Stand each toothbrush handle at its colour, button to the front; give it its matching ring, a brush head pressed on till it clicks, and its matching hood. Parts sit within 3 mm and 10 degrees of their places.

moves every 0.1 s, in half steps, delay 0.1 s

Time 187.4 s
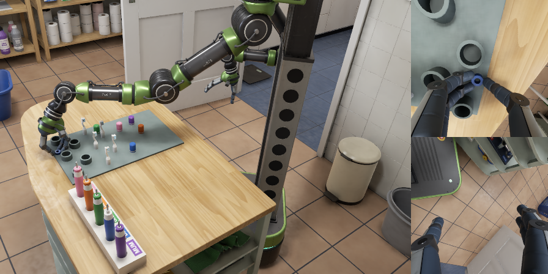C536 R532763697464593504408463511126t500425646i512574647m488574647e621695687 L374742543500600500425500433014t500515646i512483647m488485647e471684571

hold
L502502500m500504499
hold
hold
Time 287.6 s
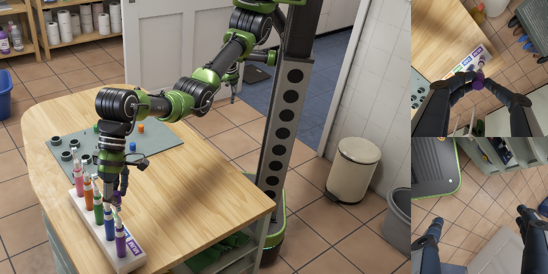C536 R532763697464593504408463511126t500425646i512574647m488574647e621695687 L454680427501600508484508402013t500515645i512486646m488484647e498655508

L502508502
L502510502
L504512503
L502512502
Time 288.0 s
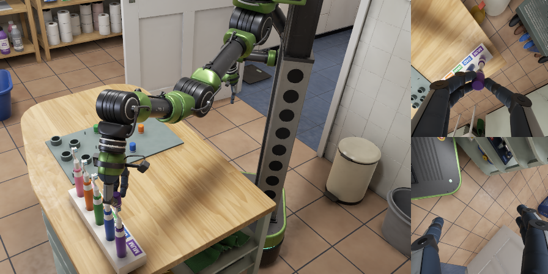C536 R532763697464593504408463511126t500425646i512574647m488574647e621695687 L454682427500600509484509402013t500515645i512486646m488484647e498656508

L502512502
L502512502
L502512502
L502514502
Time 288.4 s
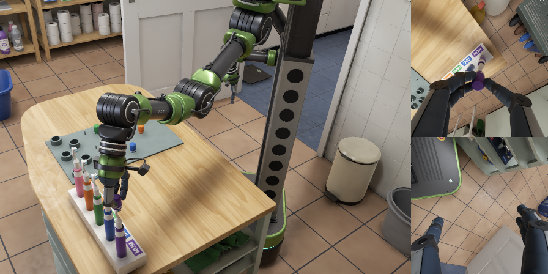C536 R532763697464593504408463511126t500425646i512574647m488574647e621695687 L454684427500600508484508402013t500515645i512486646m488484647e499657509

L502514502
L502516502
L502516502
L502516502
